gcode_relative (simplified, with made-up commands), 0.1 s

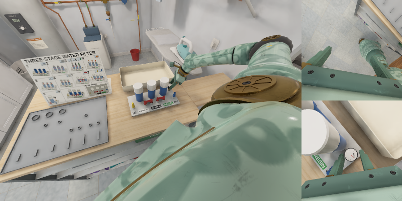R 384 -522 68, 33 25 -91, 60 -80 0, 43. L 317 466 334, 0 0 -100, 0 -100 0, 110. Base. Head -43 52. Camera 98 -51 575, 44 -42 -79, -69 -73 0

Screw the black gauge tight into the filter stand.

T1 G91 G1 X1.0 Y-0.5 Z-0.5 A-0.1 B0.0 C12.1 S42.5
